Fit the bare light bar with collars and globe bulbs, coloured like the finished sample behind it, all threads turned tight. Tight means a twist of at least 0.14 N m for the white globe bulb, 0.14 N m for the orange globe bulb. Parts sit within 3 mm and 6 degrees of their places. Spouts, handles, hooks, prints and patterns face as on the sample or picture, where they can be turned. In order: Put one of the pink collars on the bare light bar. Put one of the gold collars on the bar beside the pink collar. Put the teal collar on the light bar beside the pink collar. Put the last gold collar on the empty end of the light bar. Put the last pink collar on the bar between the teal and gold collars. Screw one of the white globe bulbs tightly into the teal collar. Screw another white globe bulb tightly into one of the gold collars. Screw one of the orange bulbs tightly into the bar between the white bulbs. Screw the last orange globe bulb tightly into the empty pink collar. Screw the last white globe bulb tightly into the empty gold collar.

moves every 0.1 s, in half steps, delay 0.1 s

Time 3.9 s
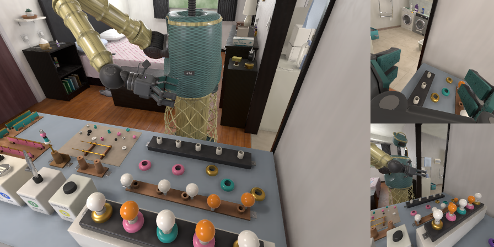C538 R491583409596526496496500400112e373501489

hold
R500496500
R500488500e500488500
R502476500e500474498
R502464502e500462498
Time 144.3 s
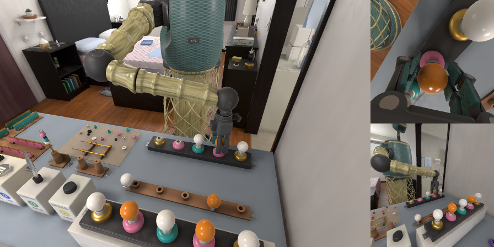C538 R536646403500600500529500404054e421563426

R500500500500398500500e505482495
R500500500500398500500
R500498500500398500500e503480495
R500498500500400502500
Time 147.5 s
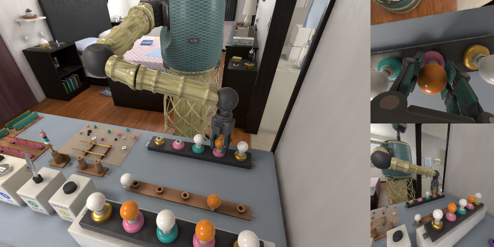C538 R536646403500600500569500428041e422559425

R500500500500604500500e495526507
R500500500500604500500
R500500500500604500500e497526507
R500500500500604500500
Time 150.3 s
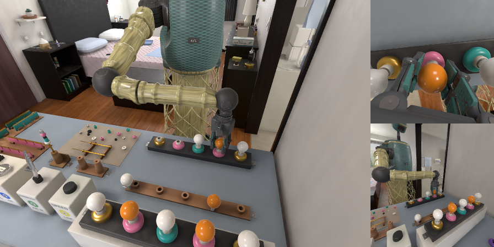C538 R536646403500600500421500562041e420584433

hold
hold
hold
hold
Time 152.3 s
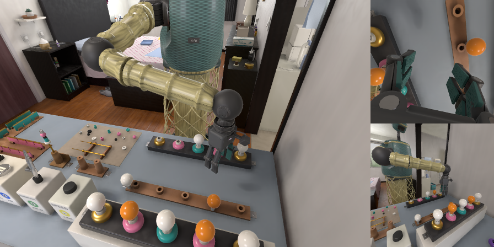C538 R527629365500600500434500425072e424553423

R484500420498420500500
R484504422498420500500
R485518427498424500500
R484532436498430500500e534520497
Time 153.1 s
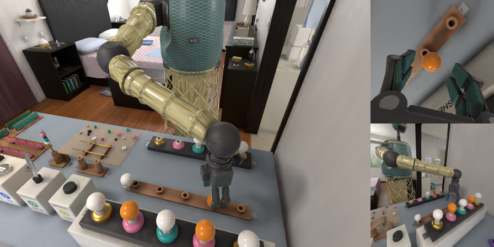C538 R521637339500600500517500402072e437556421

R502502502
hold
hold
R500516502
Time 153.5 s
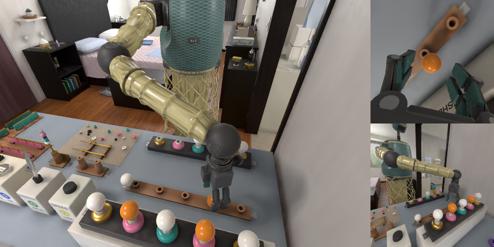C538 R522638339500600500518500402072e437557421

R500536502
R502552502
R502556500
R500548502
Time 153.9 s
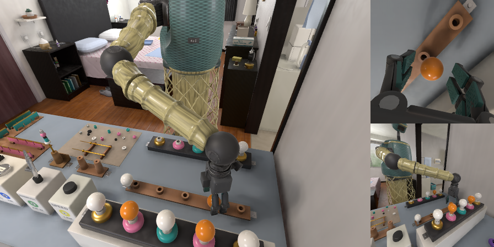C538 R522646339500600500518500402072e439560422

R500534502
R502516500
hold
hold
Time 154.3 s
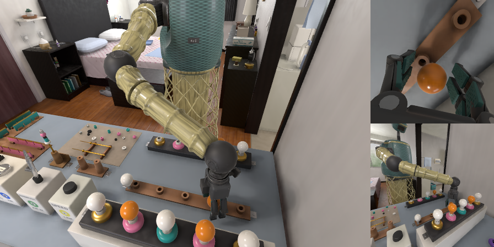C538 R522653339500600500518500402072e440564422

hold
R498500502500500500465
hold
R500500500
hold
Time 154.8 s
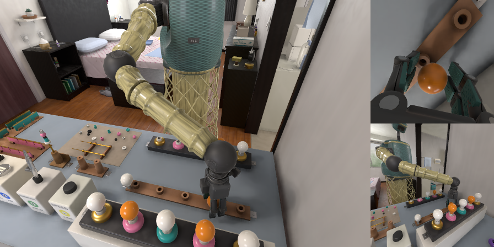C538 R522653340500600499518500402041e440564422

R502498500
R500482500
R500460500500498500495
R500436500500488500500
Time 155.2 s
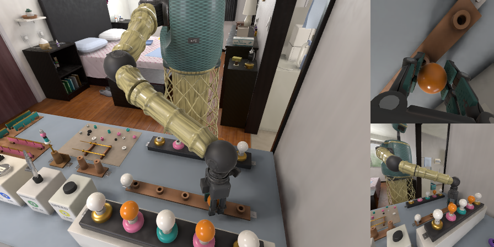C538 R522652340500600500518500402041e440563422

R500420502500474500500
R496418511500458500500
R491422524502442500500e464460499
R481442551502430500500e440470507
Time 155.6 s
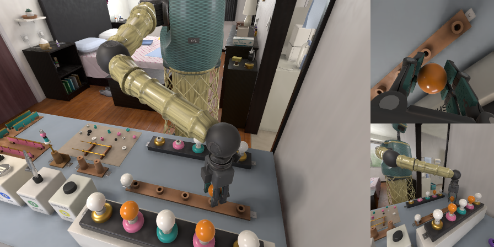C538 R521634341500600499541499409041e433552421

R469464577500426502500e418482517
R462484595500422502500
R462496599502420500500
R463502601502418500500
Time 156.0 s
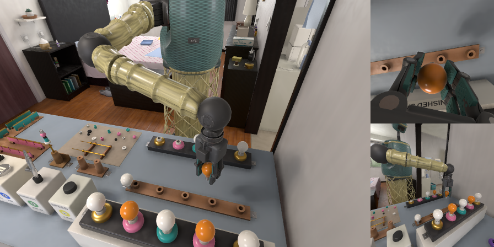C538 R516627355500600498580499439041e419549424

R463502603502418502500
R461502603502418502500e430494529
R461502601502418502500e432496531
R461502601502418502500e434496532
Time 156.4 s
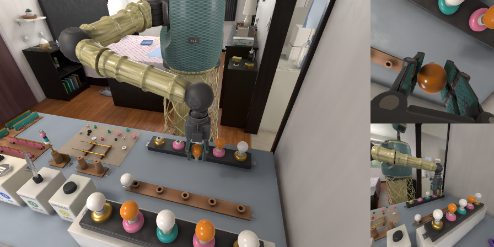C538 R508627377500600498600500496041e402547430

R463502601502420502500
R463504601502420502500
R462508599502420502500e444494533
R469524586502428500500
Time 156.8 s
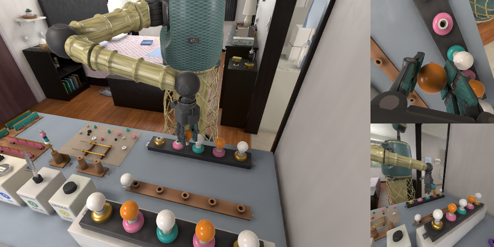C538 R499627399500600499584501554041e388544437

R476544568502442500500
R486550539502464502500
R496544515502484502500
R500526502
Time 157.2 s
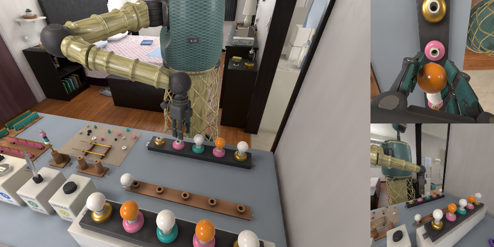C538 R494636413500600500553500585041e382547442

hold
hold
hold
hold
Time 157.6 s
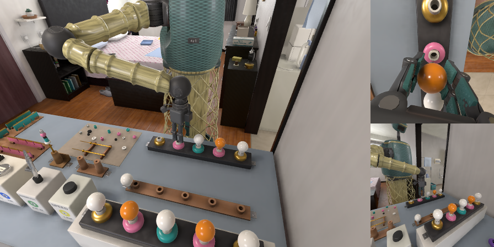C538 R494638413500600500552500585041e382548442

R498500502
R495502505e489510508
R491502505e491508507
R491504505
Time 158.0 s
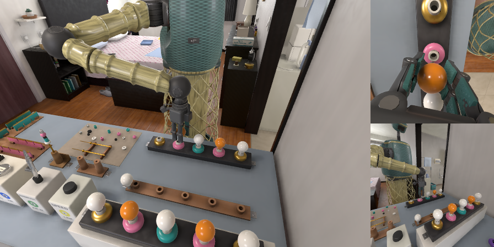C538 R493639414500600500552500585041e381549442

R491502505
R493504507
R493504507
R495506505
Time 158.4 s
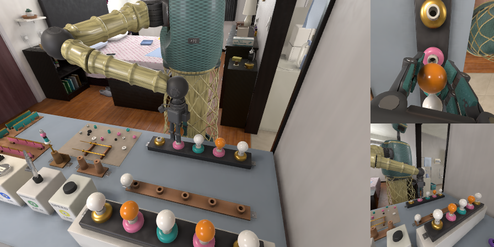C538 R491639415500600500552500585041e379549444

R498508500
R500510500
R502510500
R502510500
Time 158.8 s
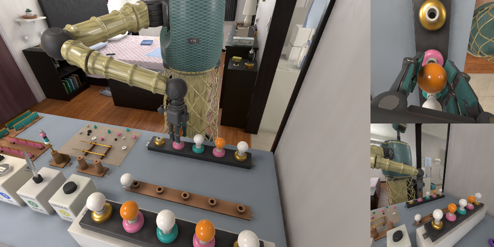C538 R490641415500600500552500585041e379549444

R502510500
R502512500
R502510502
R500500500
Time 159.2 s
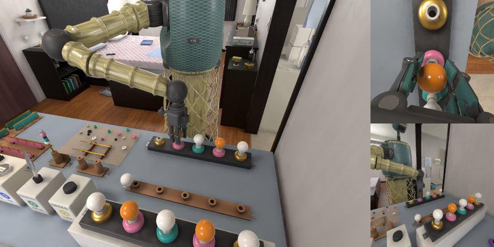C538 R490644415500600500552500585041e379550444

R502500500
hold
hold
hold
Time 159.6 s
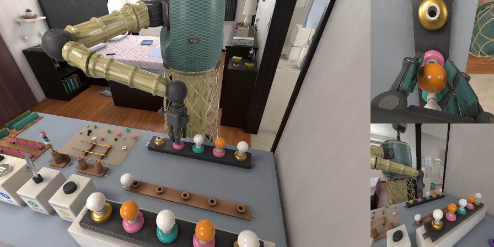C538 R490644415500600500553500585041e379550444

hold
R502500502500522500500
R502500502500548500500
R502500502500574500500e493520507
R502500502500594500500
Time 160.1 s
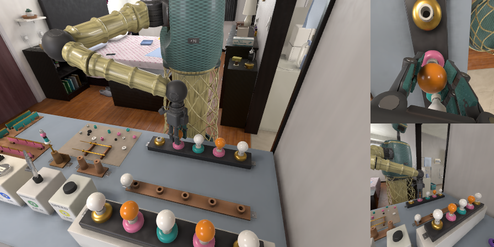C538 R490644415500600500566500575041e379551444

R502500502500604498500e495526509
R502500502500604498500
R502500502500604500500e493526509
R502500502500604498500
